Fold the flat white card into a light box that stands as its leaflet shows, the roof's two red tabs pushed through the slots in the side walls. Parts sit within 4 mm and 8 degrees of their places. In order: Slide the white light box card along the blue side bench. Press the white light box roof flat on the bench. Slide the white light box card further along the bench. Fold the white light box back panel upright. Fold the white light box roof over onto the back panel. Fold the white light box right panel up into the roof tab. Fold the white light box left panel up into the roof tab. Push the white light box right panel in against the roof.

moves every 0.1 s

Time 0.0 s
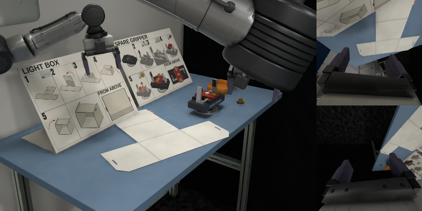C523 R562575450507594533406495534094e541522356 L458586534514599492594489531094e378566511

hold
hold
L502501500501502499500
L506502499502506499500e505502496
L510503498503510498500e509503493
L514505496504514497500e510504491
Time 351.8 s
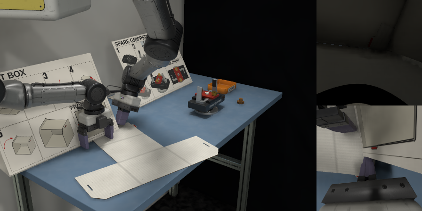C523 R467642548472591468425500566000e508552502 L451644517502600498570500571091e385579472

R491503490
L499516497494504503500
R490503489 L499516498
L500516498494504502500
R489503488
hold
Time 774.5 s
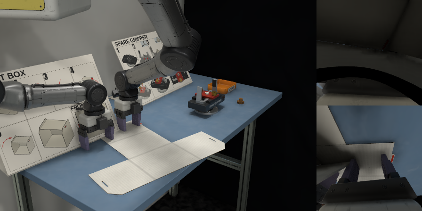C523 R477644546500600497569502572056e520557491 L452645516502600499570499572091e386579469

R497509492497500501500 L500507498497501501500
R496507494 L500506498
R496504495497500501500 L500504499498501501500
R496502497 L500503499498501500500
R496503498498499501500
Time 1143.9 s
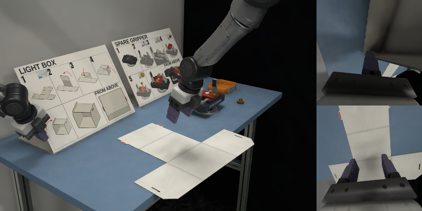C523 R520616508475594523567500574060e562509456 L411632501519588543552454572000e343546449

L505500511
L503500507
hold
hold
hold
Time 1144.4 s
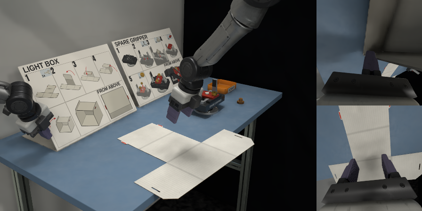C523 R520616508475594523567500574060e562509456 L413632505519588543552454572000e344547452

L496499489
L495498478
L505496468
L521493467e511499478
L536490470500502500500e520502483
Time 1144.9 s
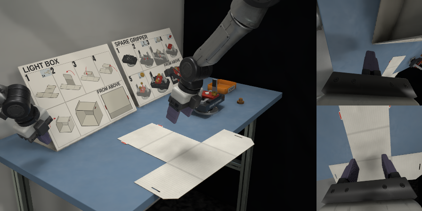C523 R520616508475594523567500574060e562509456 L418630491520588543552454572000e345546443

L542488477501506502500e525503489
L538487489502511504500e521505501
L532487500502515505500e514506513
L525488508502517505500
L521490511502518505500
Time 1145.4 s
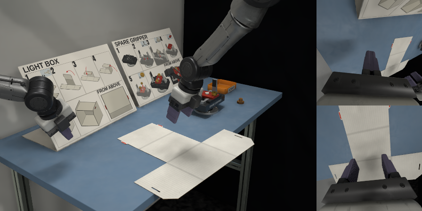C523 R520616508475594523567500574060e562509456 L436623489523589540572457555000e354548446

L519491512502518505500
L518490513503517505500
L518490513503517505500
L518490512502518505500e506503529
L518490512502518505500e507502530
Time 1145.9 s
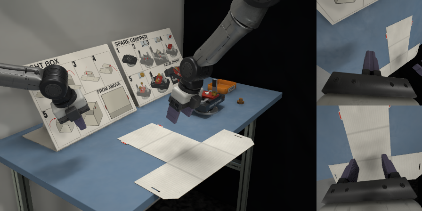C523 R520616508475594523567500574060e562509456 L446617496527589536589463525000e358551459

L517491513502517505500e509501528
L518491512502517505500e511500527
L518490513503518505500e511499527
L518490513503518505500e512499527
L518491512502517505500e513498527
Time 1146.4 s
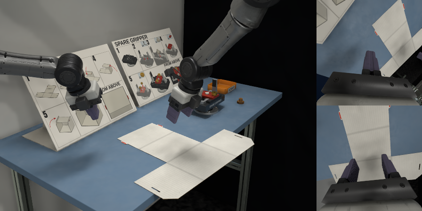C523 R520616508475594523567500574060e562509456 L456612502530590531595471492000e363550474

L518490512502517505500
L517490512502517506500
L518490512502517506500
L518490512502517505500
L518490513503518505500
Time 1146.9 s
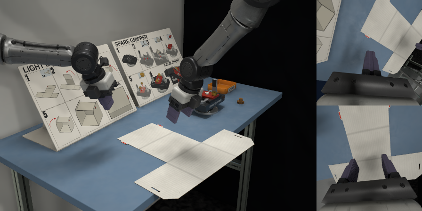C523 R520616508475594523567500574060e562509456 L466607509530592525590482460000e372548488

L517491512503518505500
L517491512502517505500e517490526
L517490512502517505500
L518490513502517505500
L518490512502517505500
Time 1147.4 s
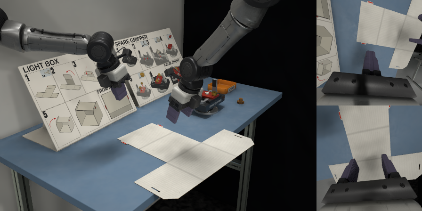C523 R520616508475594523567500574060e562509456 L476602516528594520573493432000e381543501

L516491511502516505500
L513492510502514505500
L510494508502511503500
L508496506501508502500
hold
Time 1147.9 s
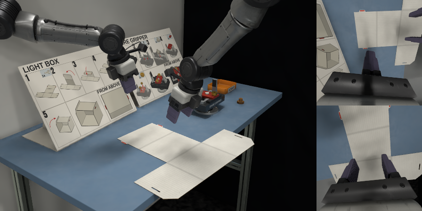C523 R520616508475594523567500574060e562509456 L482598521526595517556500417000e389537509

L501499501
L499500500500500500500
hold
R500501500 L500500500
R500510500498500498500
R499521500497500497500
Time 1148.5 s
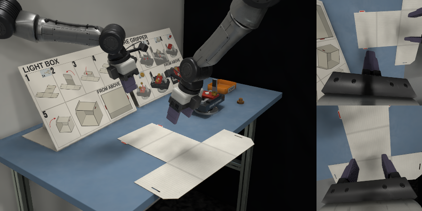C523 R520618507476595522567500574060e561510457 L482598521526595517556500417000e390537509

R498532500495500495500
R500538500494500493500
R499540500494500494500
R499538500495500495500
R500531501497501496500
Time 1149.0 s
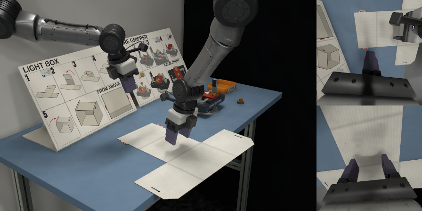C523 R519637508485598512567501574060e548522465 L481598521526595517556500417000e390537509

R501523500
R501516500500500499500
R500511499
R494507498500501500500
R487507496500503500500
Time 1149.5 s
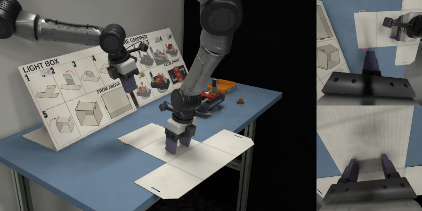C523 R520644508488599511568500574060e542527467 L482598521526595517556500417000e390537509

R479507493501505501500
R472507491501506502500
R472507490500506502500
R472507490501506501500
R472507490501506501500
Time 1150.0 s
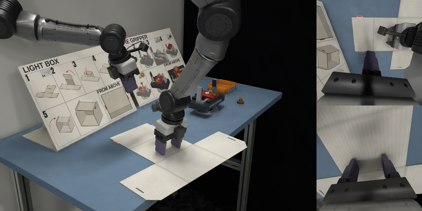C523 R512644505489599512573500568060e540530463 L482598521526595517556500417000e390537509

R473507491501506502500e489510493
R472507491501506502500e489510493
R473507491501506501500
R473507490501506501500
R473507490501506501500
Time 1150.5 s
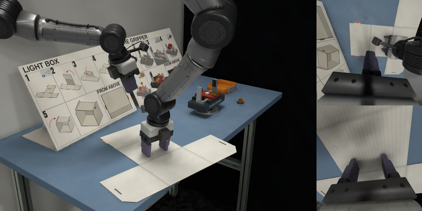C523 R500644502491599513581499559060e537534459 L482598521526595517556500417000e390537509

R475507491501505501500
R479507493501504501500
R489507496501503501500
R496507498
hold
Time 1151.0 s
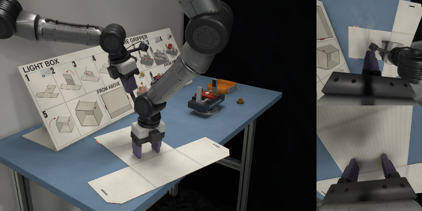C523 R494644500491599513583500555060e534536456 L482598521526595517556500417000e390537509

hold
R498507498
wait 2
R498507497501503501500
R497507496501506501500
R497507495501507501500
R496507494500507501500
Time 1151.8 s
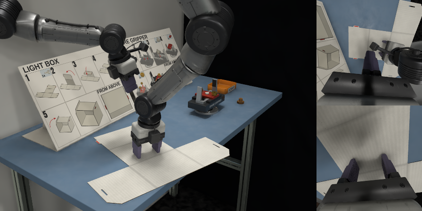C523 R494644500492599515586500551060e534536455 L482598521526595517556500417000e390537509

R495507493500507501500
R495506493500507501500
R495499493
R496491495
R502477502
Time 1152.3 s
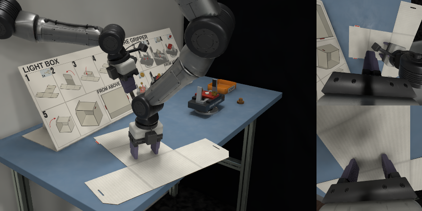C523 R493644497492599514589500545060e535536452 L481598520526595517556500417000e390537509

R508466506502501501500
R514461509503499502500e530477496
R519459511504497502500e533473498
R524457515505497502500e533470498
R524457514505497503500
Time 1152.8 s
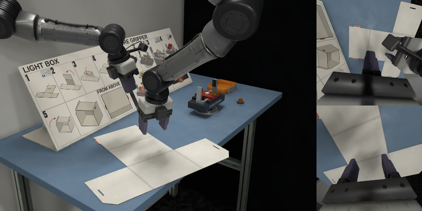C523 R501622503489597520588500547060e551524450 L482598521526595517556500417000e390537509

R524458514505497503500
R523459514505497503500
R521462513504497503500
R518467511503497502500
R513476509503498501500
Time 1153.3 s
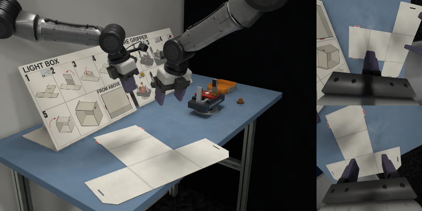C523 R512602509484595527586500551060e564508448 L482598521526595517556500417000e390537509

R509484506502499501500
R505491503
hold
hold
hold
L501499500
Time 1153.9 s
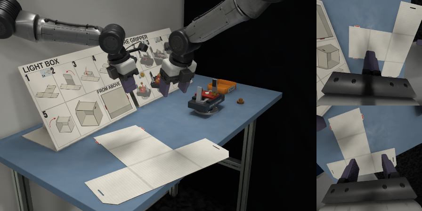C523 R515596511482594529585500553060e566505447 L481598521526595517556500417000e390537509

L503496498500500499500
L506490496500500498500e500505492
L508484494500500497500e500510483
L509478495500499496500e500512477
L506473499500497496500e500513471
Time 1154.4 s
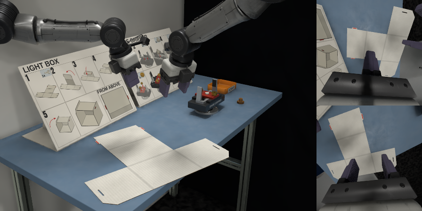C523 R515596511482594528585500553060e566505447 L485591519530594517557497418000e390541503

L500472504501495496500e499514466
L491474510501493497500e498514463
L481479515501491499500e498512462
L472483518501490502500e498511461
L464489517500489504500e498509463
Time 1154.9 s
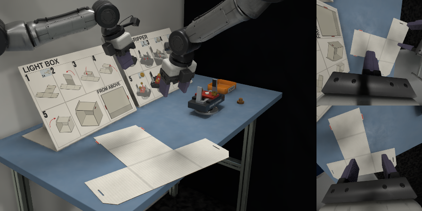C523 R515596511482594528585500553060e566505447 L478578524530593522567496426000e389547483

L461495515499489504500e497506466
L463499512499491505500e498504472
L469501508499493505500e498503479
L479501504500495503500e499502486
L490501502500497502500
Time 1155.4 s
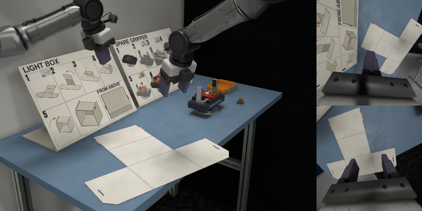C523 R515596511482594528585500553060e566505447 L460577530520595524578499437000e388550469

hold
hold
hold
hold
hold
B500500498
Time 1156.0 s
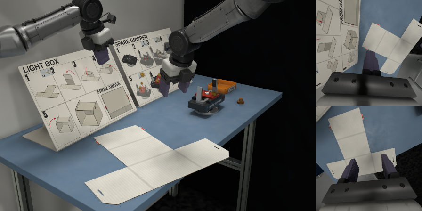C523 R515596511482594529585500553060e566505447 L459577530519595524579500438000e388550469

B500500488
B500500472
B500500455
B500500444
B500500439
